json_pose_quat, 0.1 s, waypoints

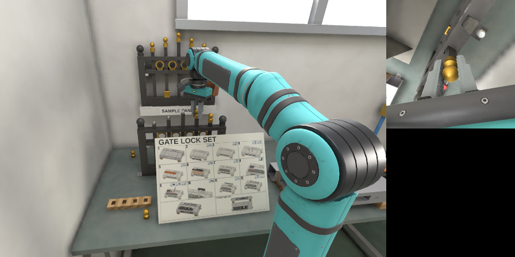R 603 -67 297, 0 0 -100, 91 42 0, 21. Base. Camera -70 323 615, 78 -44 -44, -47 -88 3
{"arm": {"position": [0.603, -0.067, 0.297], "rotation": [0.002, 0.537, 0.843, -0.001], "gripper": 0.021}, "base": [0.000, 0.000, 0.000]}

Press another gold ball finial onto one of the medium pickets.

{"arm": {"position": [0.604, -0.067, 0.297], "rotation": [0.002, 0.536, 0.844, 0.001], "gripper": 0.031}}
